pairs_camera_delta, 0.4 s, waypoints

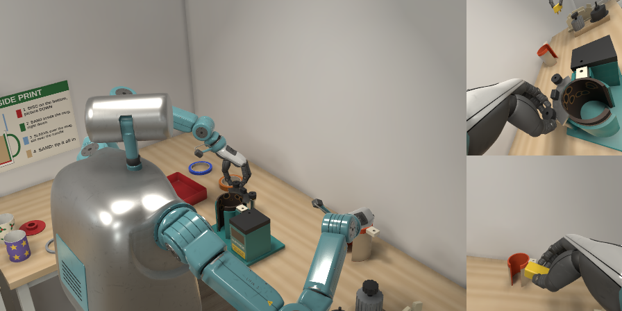R 324 194 1571, -8 37 93, 90 -37 23, 19, tips 15 29 124, 21 62 125, 4 62 125. L 11 93 1961, 5 88 47, -98 -4 19, 23, tips 15 -27 124, 24 -66 125, 6 -64 126. Base. Camera 1172, -5 -88 -47

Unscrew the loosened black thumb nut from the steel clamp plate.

R: position x=+0 y=+0 z=+0 grip=-15 thumb thumb_x=-1 thumb_y=+16 thumb_z=-5 index index_x=-1 index_y=-9 index_z=-3 middle middle_x=+1 middle_y=-6 middle_z=-2 | L: position x=-1 y=+1 z=+0 rotation rx=-1.4 ry=-24.3 rz=-12.9 grip=-17 thumb thumb_x=+2 thumb_y=-15 thumb_z=-4 index index_x=-1 index_y=+6 index_z=-1 middle middle_x=+0 middle_y=+7 middle_z=-3 | base forward=+0 left=+0 turn_left=+0.0
